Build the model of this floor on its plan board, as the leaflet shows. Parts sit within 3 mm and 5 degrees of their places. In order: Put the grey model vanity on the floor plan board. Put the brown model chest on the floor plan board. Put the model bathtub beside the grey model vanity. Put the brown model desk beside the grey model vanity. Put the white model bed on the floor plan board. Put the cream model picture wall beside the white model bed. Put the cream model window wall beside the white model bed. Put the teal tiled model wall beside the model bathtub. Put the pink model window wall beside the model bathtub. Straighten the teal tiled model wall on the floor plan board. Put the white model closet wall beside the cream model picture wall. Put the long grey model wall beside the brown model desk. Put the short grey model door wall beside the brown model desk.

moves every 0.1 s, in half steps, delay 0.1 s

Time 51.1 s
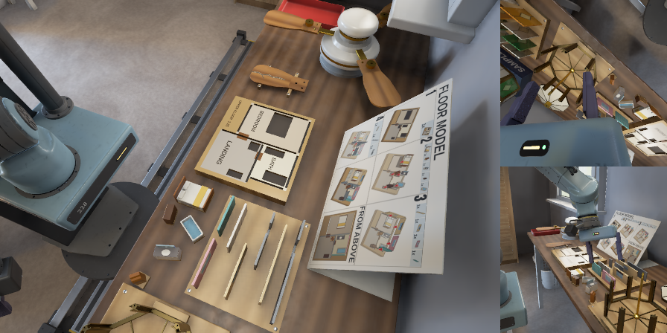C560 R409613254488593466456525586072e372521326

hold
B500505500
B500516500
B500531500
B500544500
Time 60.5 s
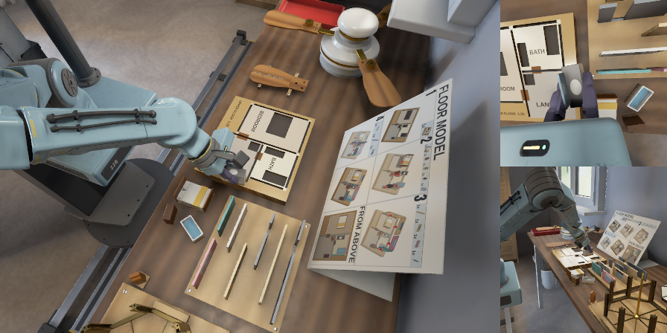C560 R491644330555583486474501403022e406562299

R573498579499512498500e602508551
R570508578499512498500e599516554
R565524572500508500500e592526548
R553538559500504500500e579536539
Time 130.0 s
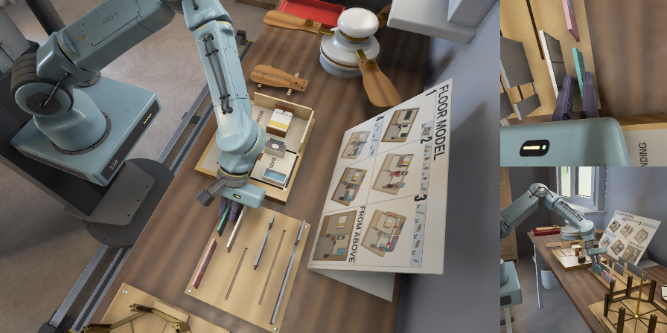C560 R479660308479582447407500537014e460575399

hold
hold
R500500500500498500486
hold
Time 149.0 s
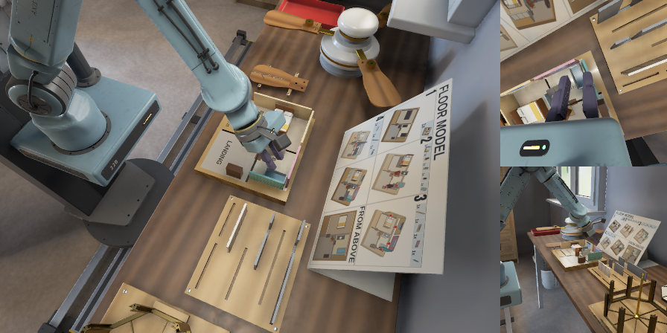C560 R508638330549581469446500416020e432538373

R490532493500472500500
R490544493500480500500
R492546497
R497534497
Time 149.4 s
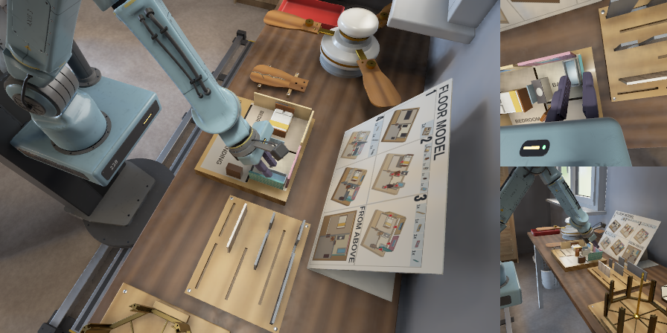C560 R506645329553582479464500407020e432539362

R501520502
R500506500500500500500
hold
hold
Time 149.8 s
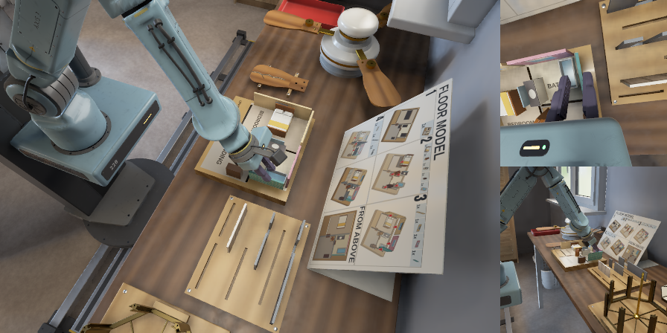C560 R506649329554582479464500407020e435541362

R500510500
R500520500502500499500
R501526502
R498526501503500501500e514514492
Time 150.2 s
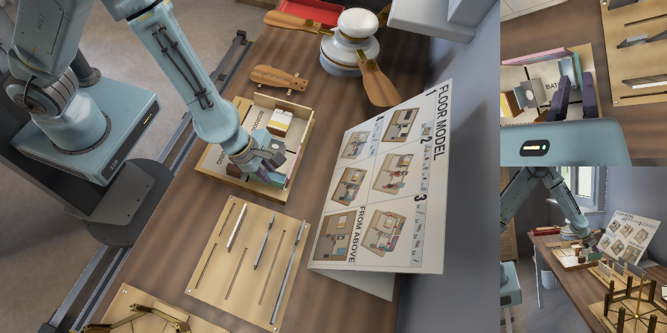C560 R506652329554582479464500407020e437543363

R499524503e511512491
R500518500
R502508505
R503502507
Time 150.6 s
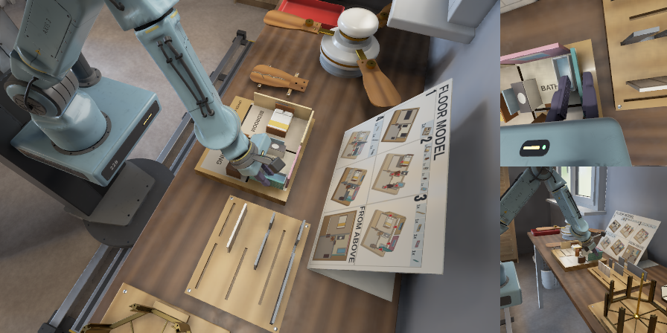C560 R506656329553582480464501407020e439545361

R504500509
R504500509
R501500508
R501500506
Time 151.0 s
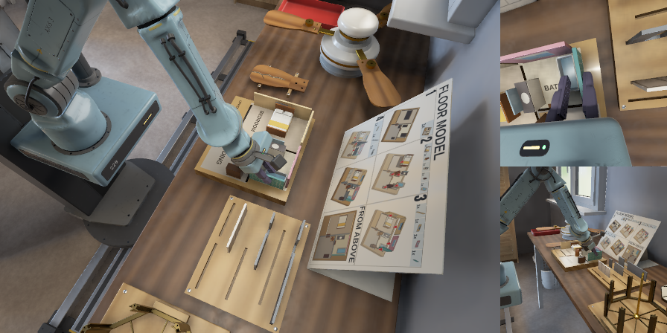C560 R507656331553582480464501407020e440546363

R502500504
hold
hold
R500500500500500500480
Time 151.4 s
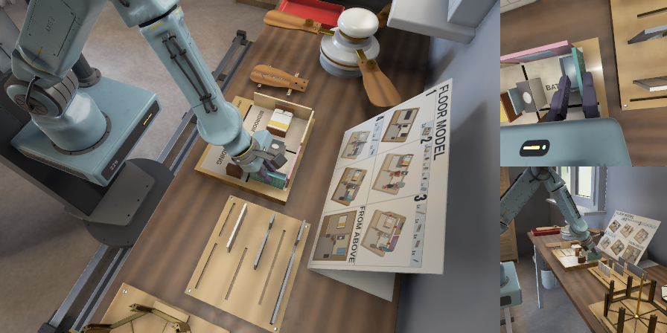C560 R507656332553582480464501407020e440546364

hold
hold
hold
hold
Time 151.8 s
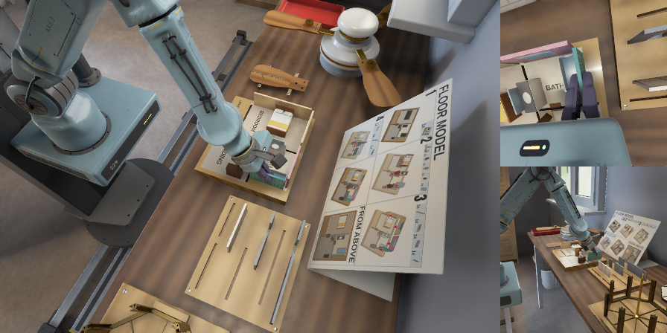C560 R507656332553582480464501407004e440546364

hold
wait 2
R500500500500500500510
R500500500500500500503
hold
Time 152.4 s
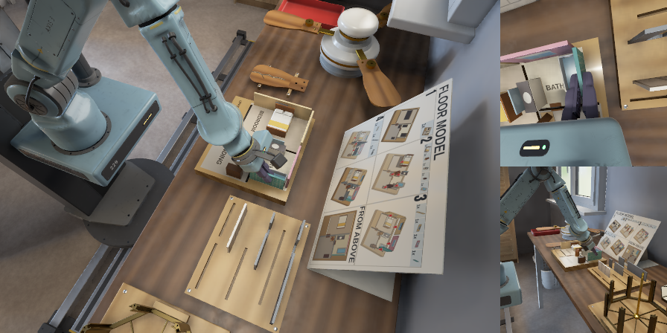C560 R507656332553582480464501407008e440546364

hold
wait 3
R499500498
R498492496
R499478498
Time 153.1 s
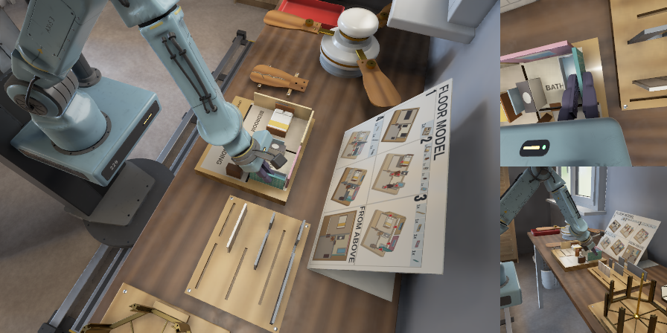C560 R507656332553582480464501407008e440546364

R500458500
R500436500
R494428492500506500500
R485434476500516500500
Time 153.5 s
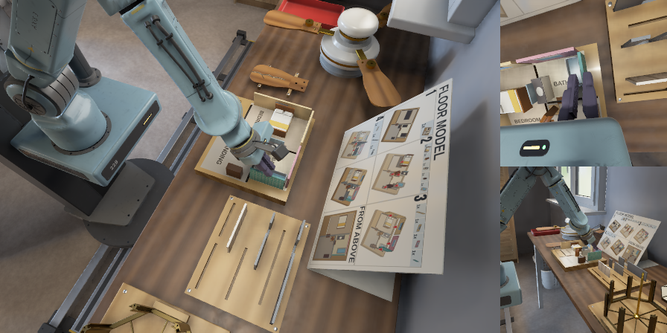C560 R507645331553582480463501407008e434541362

R482454469500524500506
R484474470500532500500
R486488473500538500500
R485496476500538500500
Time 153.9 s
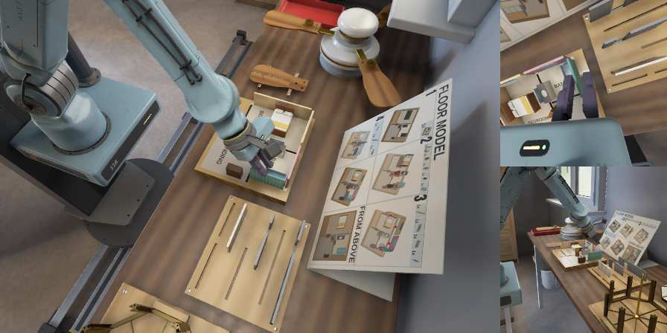C560 R503637325548582470446501416014e427536364

R484496474500538500500
R484496474500538500500
R485498476500538500500
R483498477500538500500
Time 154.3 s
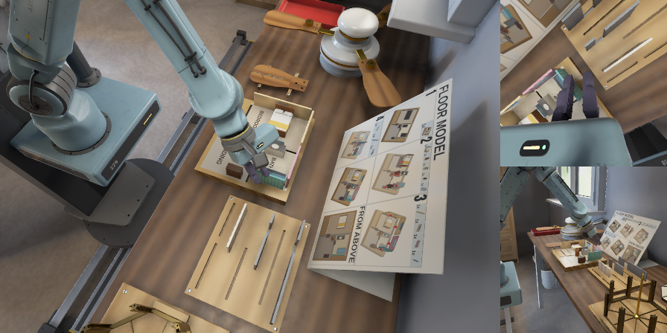C560 R499636320538582458424502435014e430537373

R484498474500538500500
R482498475500538500500e523518531
R483502477498538501500
R484502479498538501500
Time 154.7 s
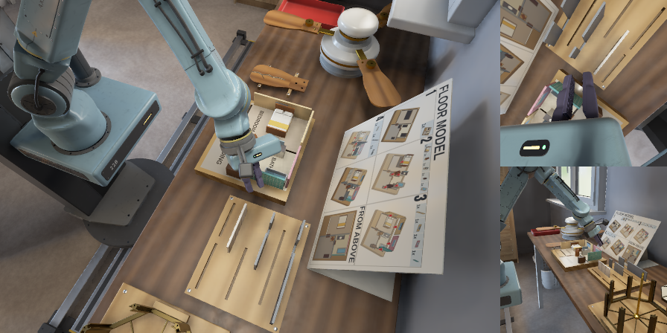C560 R496635314524582449409502460014e434540380

R483502477501538502500
R483502477501538502500
R483506477500538500500
R484510479500536500500
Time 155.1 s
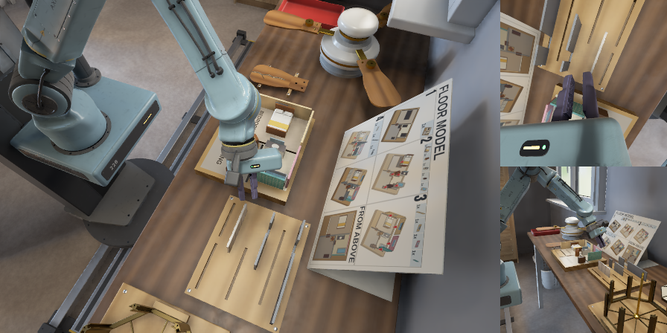C560 R492636309506583444400501491014e441546384

R484510479500538500500
R485512481498538501500
R485516482498538501500
R484520485500538500500
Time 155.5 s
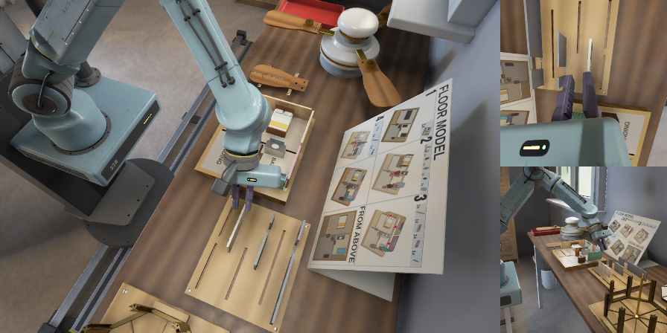C560 R488639305490582444402501519014e447552384

R485532482500532500500
R488552483500520500500e535542491
R492558488501510502500e532540492
R496546495e522528495
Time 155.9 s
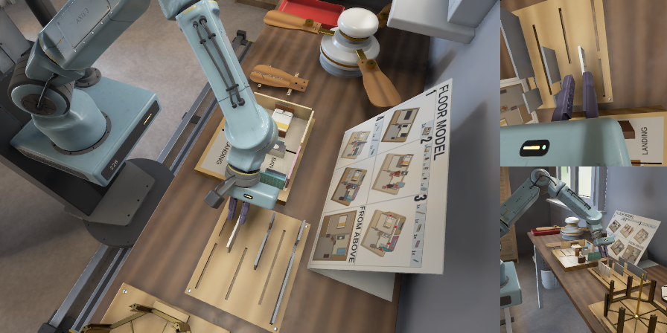C560 R485649301480582447407500536014e454561382

R497528499e513516499
R500512500
hold
hold
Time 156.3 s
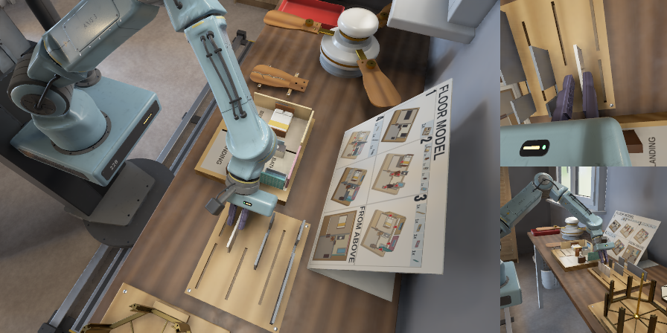C560 R485653301480582447407500536014e456563381

R500510500
R500522500
R502530499
R504530498499500498500
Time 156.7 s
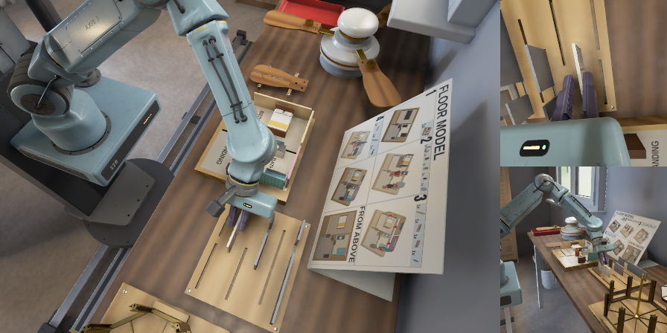C560 R485656301480582447407500536014e457564381

R504524498
R504516498
hold
R502502499
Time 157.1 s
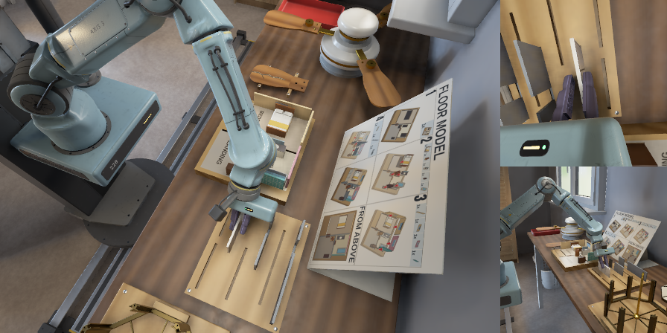C560 R486660301480582447407501536014e459568380

R502500499500500500486
hold
hold
hold
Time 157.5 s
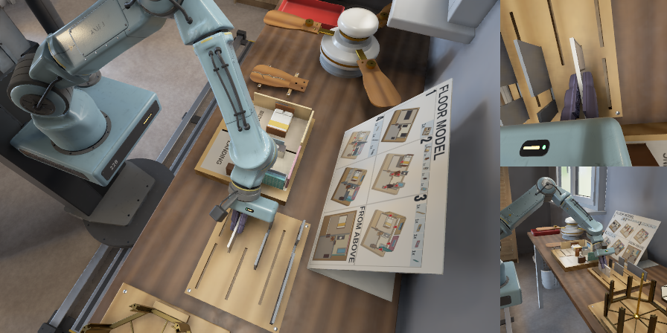C560 R486660301480582447407501536004e459568380

hold
hold
R500498500
R500486500
R499472503
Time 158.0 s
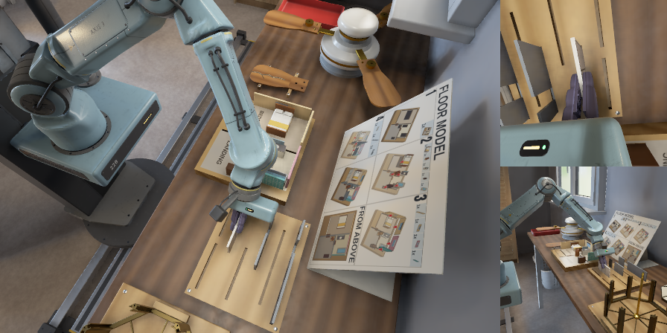C560 R486659301480582447407501536004e459567380

R500454504
R500442511
R501430532
R501426556e461458546
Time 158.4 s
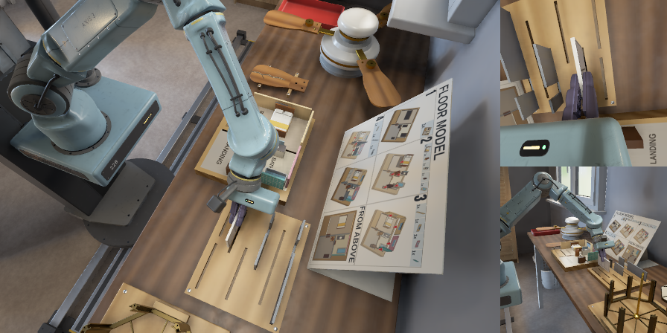C560 R486649303480582447407501536004e455562382

R500438579e461464559
R503458593e463474563
R505476603e466482566
R504488606501502502500e470490564
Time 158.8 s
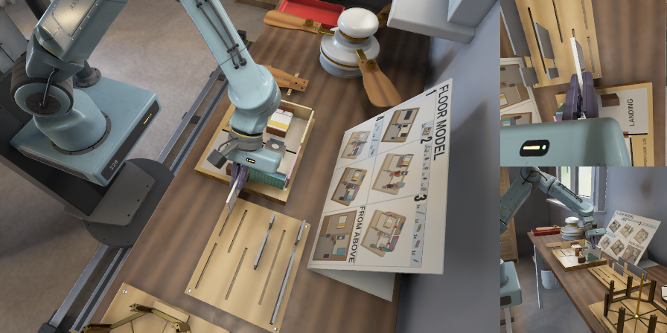C560 R487637320481582447407501536004e447554393

R502496607e471496563
R504500606e472500561
R504500606e472500559
R504500606e472502554
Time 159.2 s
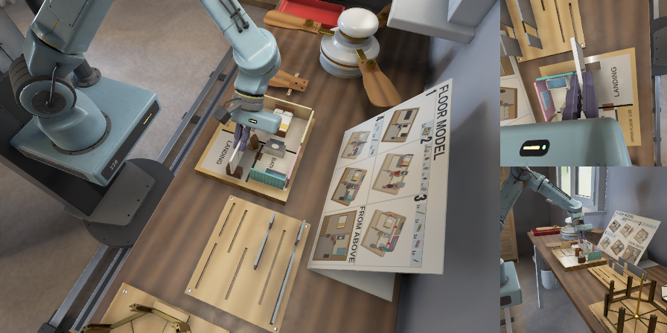C560 R488636347480582447407501537004e439552410

R504502606e473506552
R504506606e475510551
R503514604e480514548
R502524602e485520549
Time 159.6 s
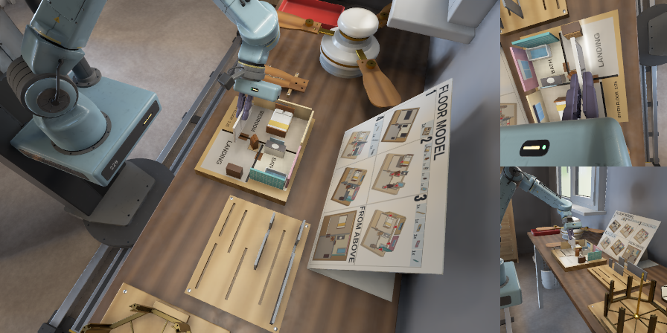C560 R489637367480582447407501537004e434553419

R505538588e494528545
R503550569e504534538
R502550539e509530525
R501542517
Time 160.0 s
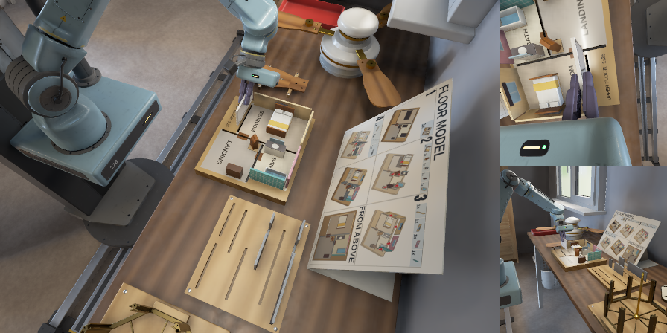C560 R490647385479582447407500537004e434561430

R500534504
R499524503
R500514500
hold
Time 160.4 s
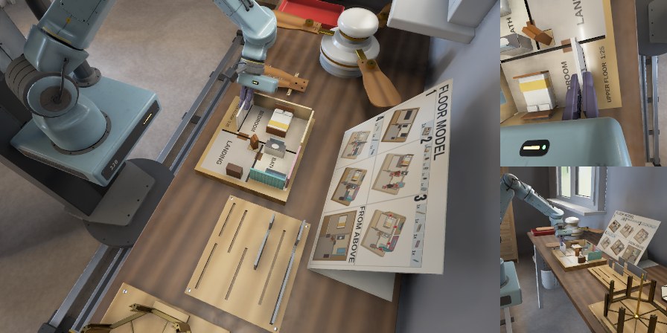C560 R490653386479582447407500537004e436564431

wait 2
R500500500
R500502500
R500506500
R500510500
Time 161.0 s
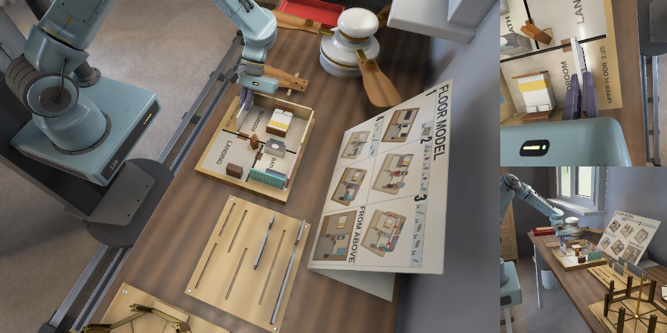C560 R490653385480583447407500537004e436564431

R500510500
R500510500
R500510500
R500510500
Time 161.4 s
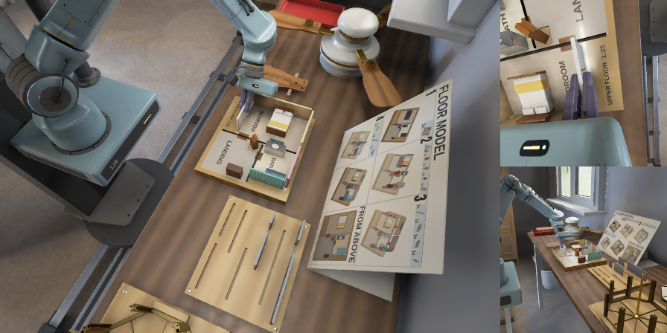C560 R490655385479583447407500537004e436565431

R500508500
hold
hold
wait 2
R500502500500500500510
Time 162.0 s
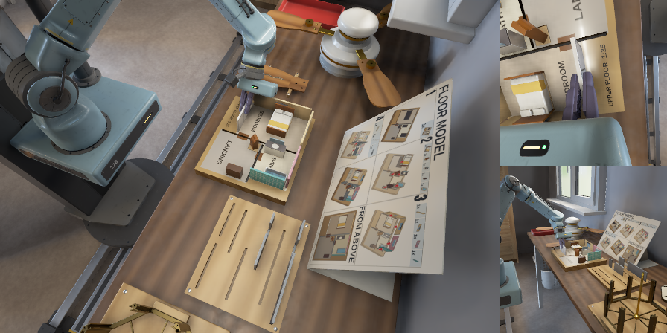C560 R490656385479582447407500537004e437566431

R500502500500500500503
R500500500
hold
hold
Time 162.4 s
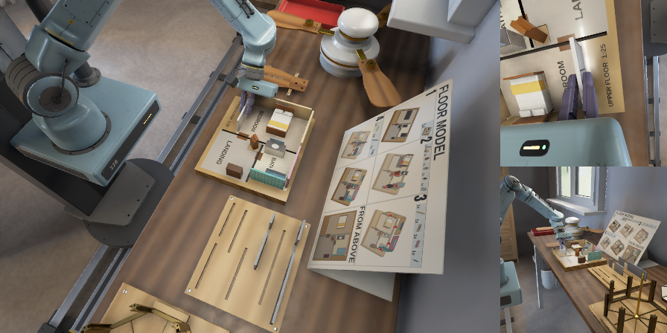C560 R490657385479582447407500537008e437566431

hold
hold
R498500501
R496492502
R498478501
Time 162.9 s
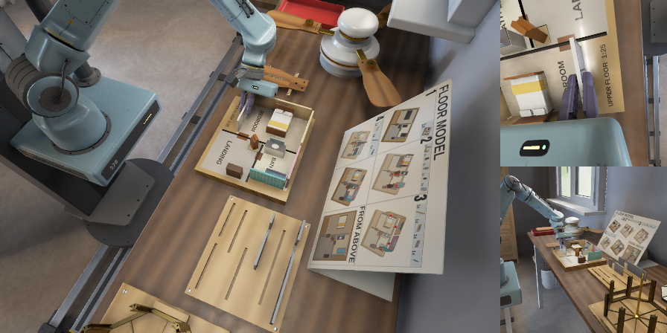C560 R489656386479582447407500537008e437566431

R500456500
R500434500e474466492
R501420487e475460483
R507416466e482458469
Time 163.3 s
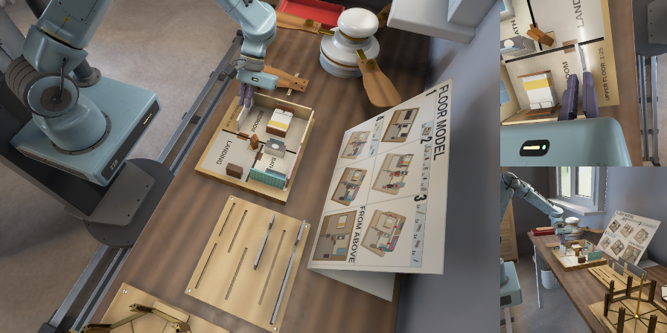C560 R489645386480582447407500536008e432558429

R515426436500500500506e499466459
R520448412
R521472396498500501500
R523486391
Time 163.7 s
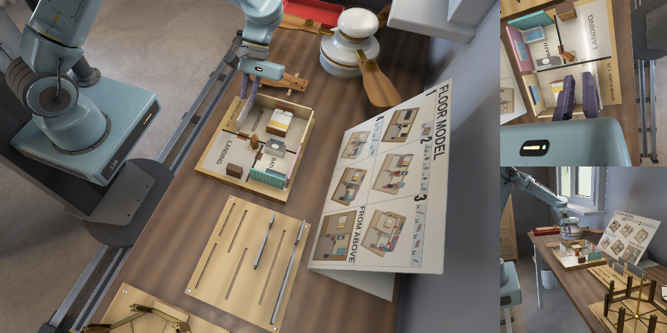C560 R492631370480582447407501536014e434553419

R524494393
R525498390498500501500e542512448
R522500389e545518449
R523500391
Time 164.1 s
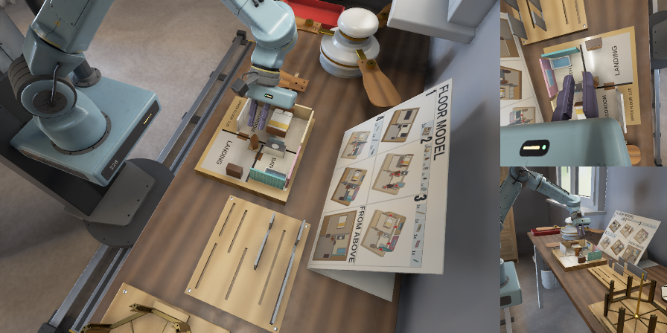C560 R497630349479582447407500537014e441554410

R524500388
R525500390498498501500
R524500393
R524500393497500499500
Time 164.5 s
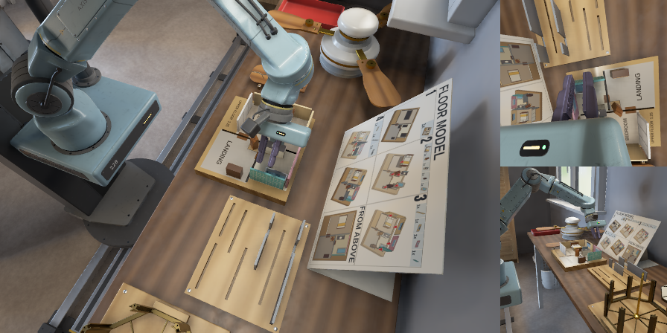C560 R502630322479581446407500536014e452559391

R522500389e536532429
R523502391
R524506393498500501500
R523512391
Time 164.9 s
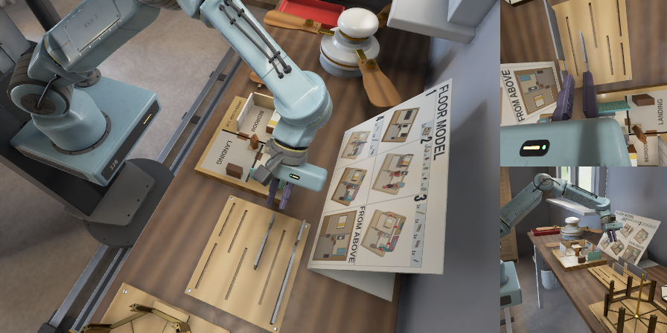C560 R507630299479581445407500537014e459567374

R524530397
R522550407
R515568432
R509578461
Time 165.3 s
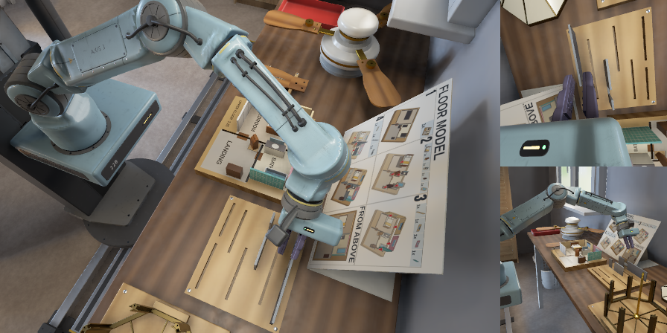C560 R511637279478580445407500537014e463576360

R504570489
R502554499497498499500e513530505
R500532500e509520509
R501512502
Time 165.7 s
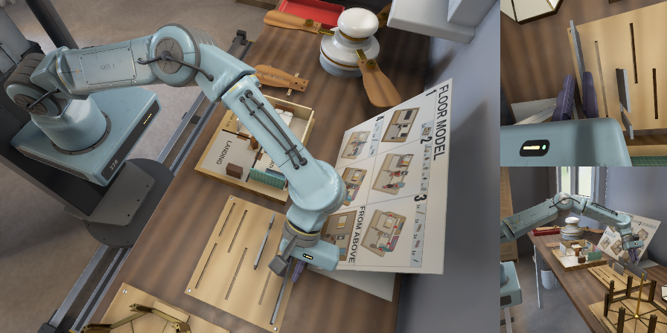C560 R512652274479580444407500536014e466586356

hold
hold
hold
R501510502
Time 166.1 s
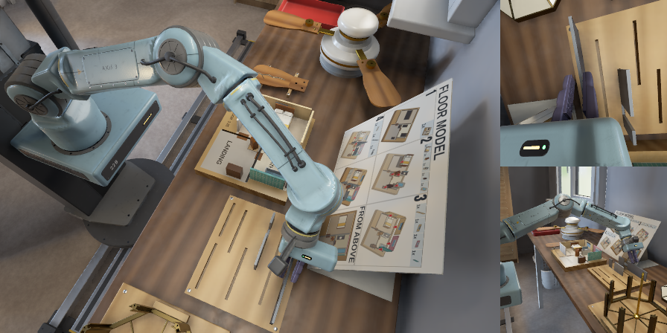C560 R512653274479580444407501536014e466586356

R503522501502500499500
R504528500
R504526498
R504522498
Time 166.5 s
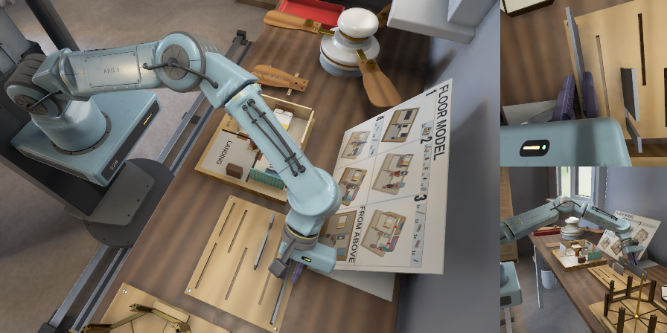C560 R513657274479581445407501536014e467588356

R504516498
hold
R502502499
R502500499500500500486
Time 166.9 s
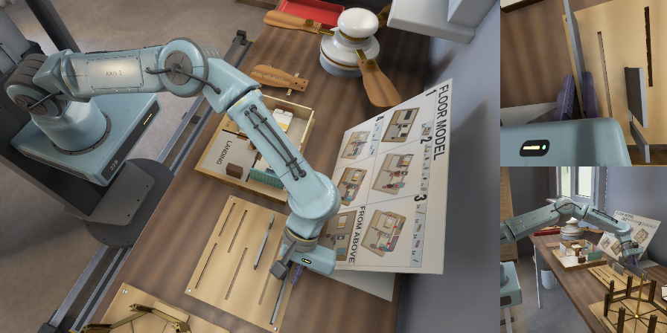C560 R513660274479581444407501536014e468591355

hold
hold
hold
hold
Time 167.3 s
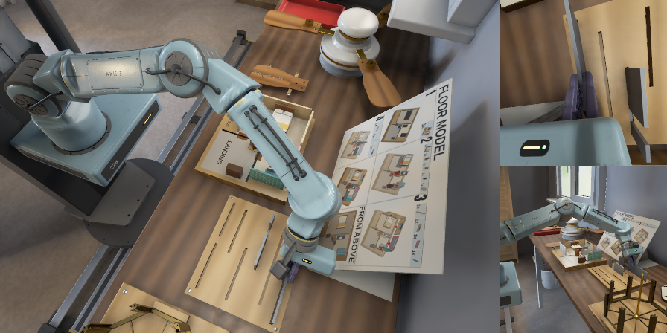C560 R513660274479581445407501536004e468591355

hold
R500498500
R500486500
R500470500
R499450503
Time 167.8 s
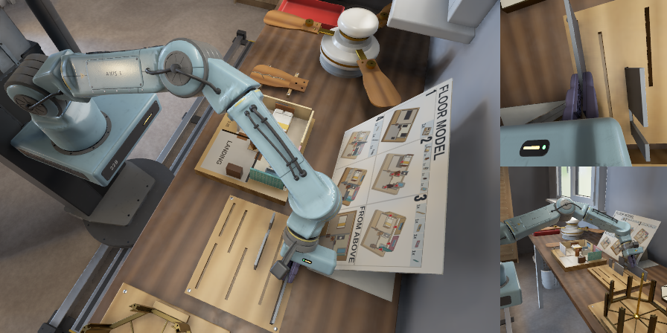C560 R513658274479581445407501536004e467589355

R499434507
R496416520500496500500
R495406533500488500500
R495414546500476500500e470422551
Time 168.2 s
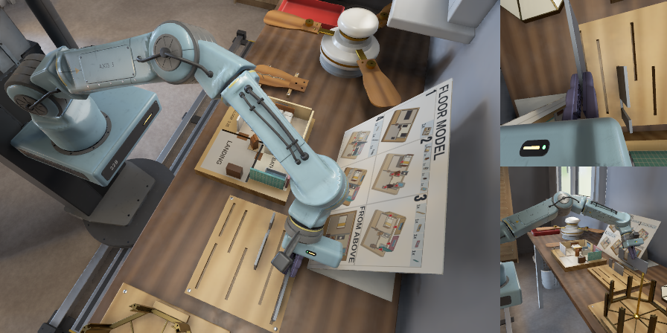C560 R513642277481581444406501534004e463577359

R497434552500468500500
R496450559500464500500
R494462560500462500500
R496472563500462500500
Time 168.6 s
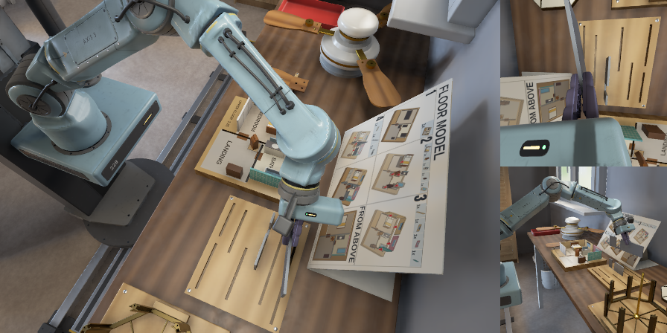C560 R512630287493581441401501514004e457565368

R495480568500462500500
R494488569501462502500
R494490569500462500500
R494492570500462500500
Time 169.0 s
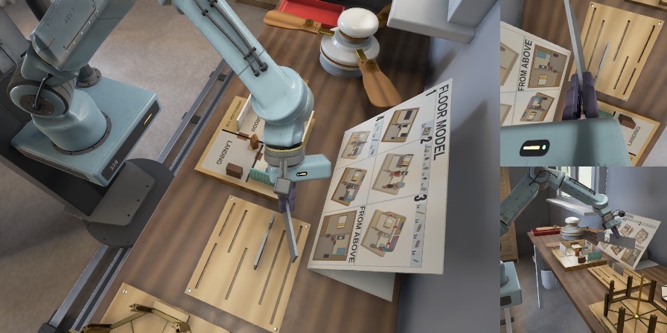C560 R511625303512580442402501481004e444549378

R493494573500460500500
R493494573500462500500
R494494570500462500500e457466517
R495494572500462500500e457468513
